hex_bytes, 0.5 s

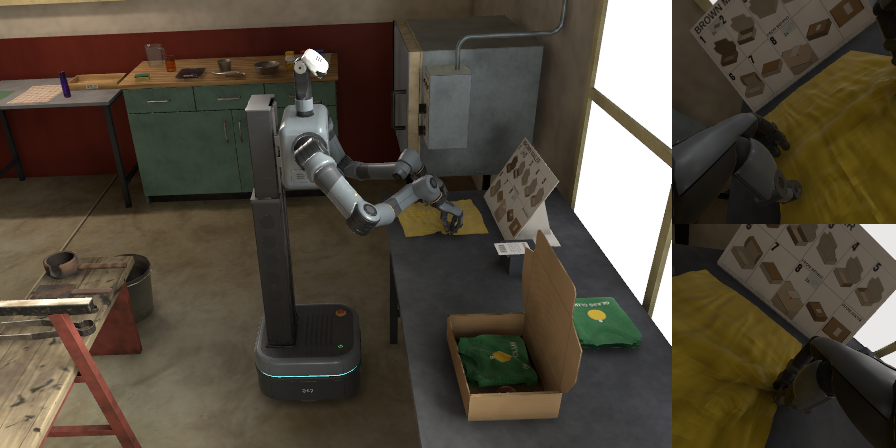R 392 1188 2083, 0 100 2, 100 0 3, 0, tips 15 37 124, 24 50 125, 6 51 125, -13 47 121. L 360 1187 2305, 1 100 -1, -100 1 -8, 46, tips 17 -15 124, 26 -78 125, 6 -77 124, -15 -78 121. Base. Camera 1210, -2 48 87, 100 4 0

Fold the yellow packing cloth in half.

800800800800800800FFF8008008008008008008008008008008008007FE7F9834800800800859800800800800800800800800800800800800800800800
